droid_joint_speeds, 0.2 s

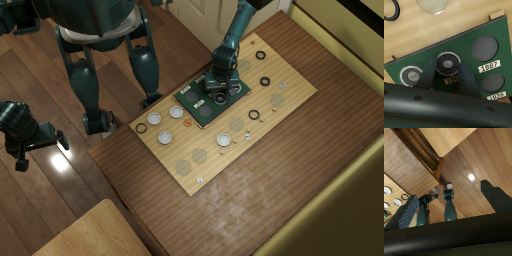R joints 106 40 -87 84 -79 104 -135, 509 -219 1095, 0 0 -100, 0 -100 0, 110. L joints 20 78 -36 123 68 -77 31, 360 349 847, 14 -2 -99, -17 -99 -1, 37. Torso joints 383. Base. Camera 981 52 2141, -38 12 -92, 27 96 1

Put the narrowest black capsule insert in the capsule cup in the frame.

[0.00, 0.00, 0.00, -0.01, 0.00, 0.00, -0.01, 0.00, 0.25, -0.30, -0.06, -0.20, 0.08, -0.56, -0.11, 0.71, 0.000, 0.000, 0.000, 0.00]
